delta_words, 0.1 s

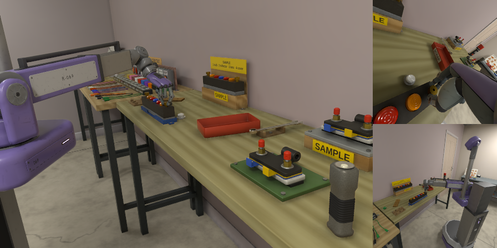R -111 297 1324, 0 100 1, 84 1 -54, 17, tips 14 31 122, 24 63 123, 7 63 123, -8 28 68, -17 30 59. Base. Camera 387, -2 29 96, 100 8 0

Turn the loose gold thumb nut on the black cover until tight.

R up 1 away 1 tipnear 1 cw 20 open 1t500501499i500501500m500501500r500501501l500500501 B500500500
